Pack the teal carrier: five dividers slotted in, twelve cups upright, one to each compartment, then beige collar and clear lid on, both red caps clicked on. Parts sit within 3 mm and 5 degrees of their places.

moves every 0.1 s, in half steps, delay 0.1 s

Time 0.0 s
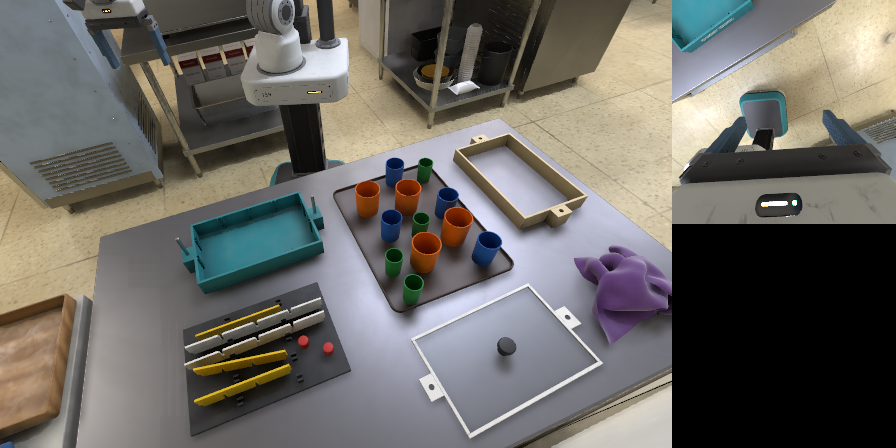C550 R383583441500600500400500502110e431491514

hold
B503500503
B509500509
B518500520
B528501534
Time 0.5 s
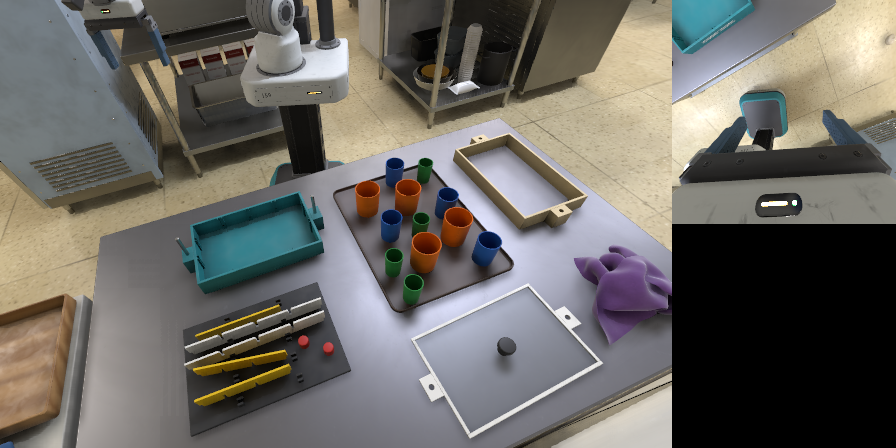C550 R383583439500600500400500502110e431491512

R501502496 B536501546
R503500497 B543502557
B549503566
B552504571
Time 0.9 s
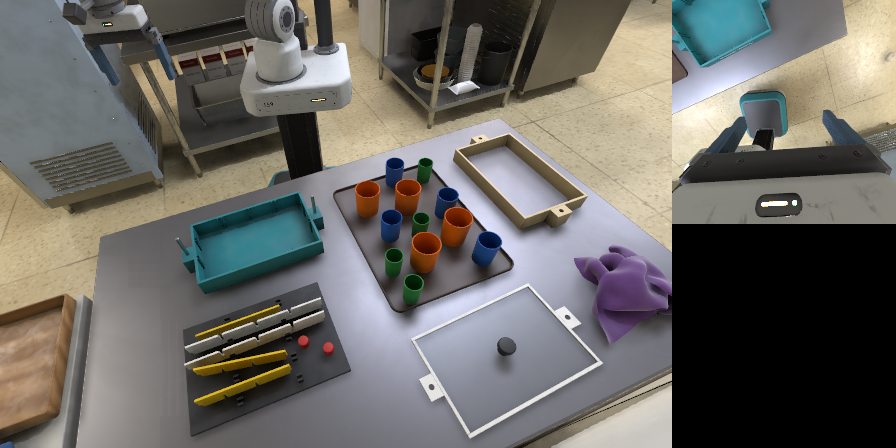C550 R394583419500600500400500493110e434491498

B553505575
B552506574
B549507571
B543508562
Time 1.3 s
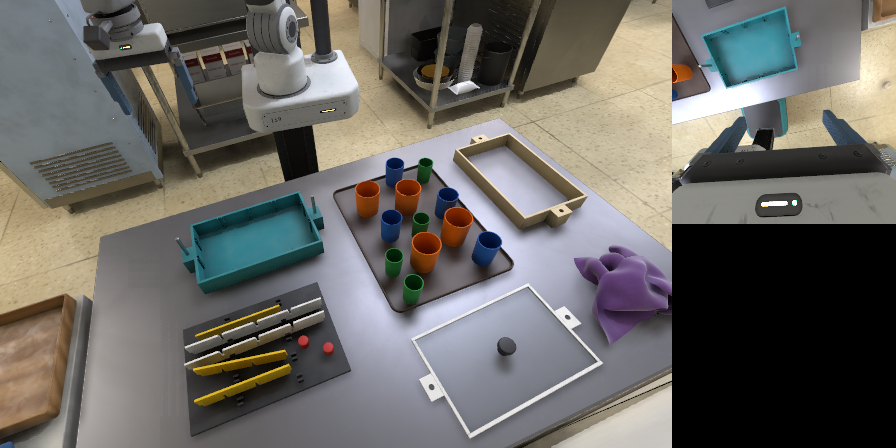C550 R414583391500600500402500478110e441491476

B536509549
B528511529
R499500502 B519512512
R496500502
